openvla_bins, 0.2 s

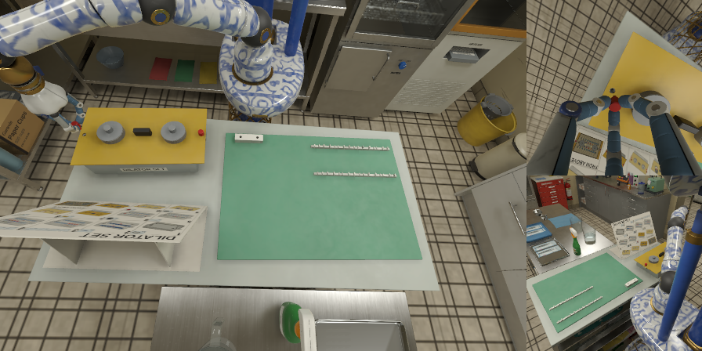R -554 -152 686, -8 39 92, 100 5 7, 12, tips 0 -14 146, 13 8 146, -12 6 146. Base. Camera 732, 8 -41 -91

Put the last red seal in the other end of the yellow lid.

124 134 138 128 128 128 0 128 128 128 128 128 128 128 128 128 128 128 128
